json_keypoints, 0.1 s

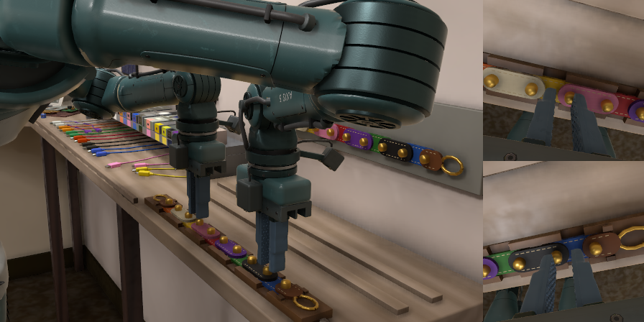R 358 -161 35, 0 0 -100, 1 -100 0, 18. L 359 70 35, -1 1 -100, 1 -100 -1, 18. Base. Camera -30 -771 359, 47 84 -25, 87 -49 0
{"right": {"points": [357.9, -161.1, 155.3, 357.4, -141.7, 35.3, 358.0, -179.8, 35.2]}, "left": {"points": [360.0, 69.3, 155.4, 359.6, 51.6, 35.2, 359.1, 89.4, 35.6]}, "base": [0.0, 0.0, 0.000]}

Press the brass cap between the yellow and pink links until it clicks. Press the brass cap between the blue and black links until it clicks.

{"right": {"points": [357.9, -167.4, 153.7, 357.4, -148.1, 33.7, 357.9, -186.2, 33.6]}, "left": {"points": [357.8, 75.3, 153.8, 357.1, 57.5, 33.6, 356.7, 95.3, 34.0]}, "base": [-0.1, 0.1, 0.000]}
